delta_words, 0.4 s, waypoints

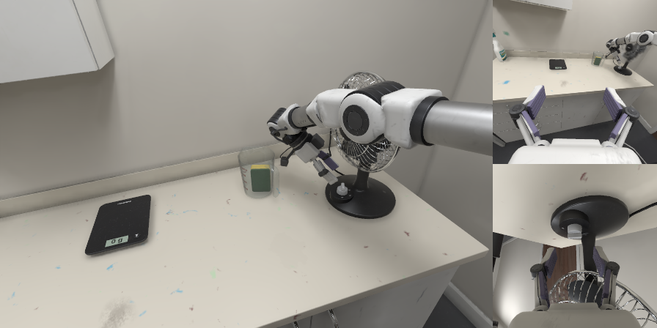R 226 455 632, 68 70 -24, 33 0 94, 64. L -283 224 -127, 0 16 99, 100 -9 1, 96. Camera 562, -4 54 84, 100 8 0

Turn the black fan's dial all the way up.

R left 29 up 68 near 3 ccw 5 open 4 L near 1
